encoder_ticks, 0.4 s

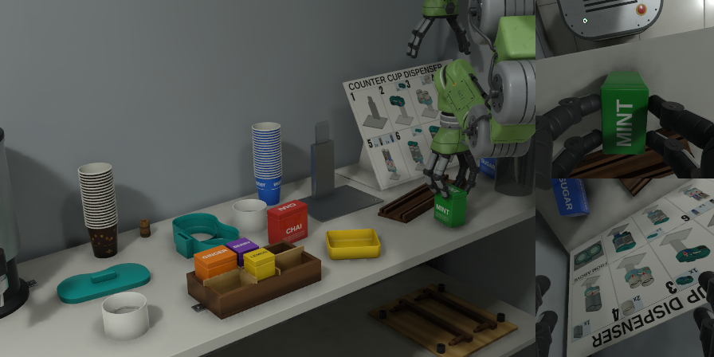R joints 7 47 54 13 63 -151 -7, 654 -266 323, 0 0 -100, 46 89 0, 126, tips 18 -74 147, 18 74 147, -18 74 147, -18 -74 147. L joints -34 -49 90 60 44 -126 -23, 342 18 87, 0 0 -100, 20 98 0, 37, tips 19 26 147, 18 -27 147, -18 -27 147, -18 27 147. Torso joints 696. Base. Camera -715 1246 718, 77 -53 -35, -58 -82 -4
2126,2584,2661,2197,2759,332,1972,126,18,-74,147,18,74,147,-18,74,147,-18,-74,147,1656,1487,3072,2730,2552,619,1789,37,19,26,147,18,-27,147,-18,-27,147,-18,27,147,696,0,0,2048

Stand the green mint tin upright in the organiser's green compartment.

2126,2584,2659,2197,2759,333,1971,126,18,-74,147,18,74,147,-18,74,147,-18,-74,147,1676,1482,3156,2762,2691,418,1928,20,19,0,136,18,10,130,-18,9,130,-18,-9,130,696,0,0,2048
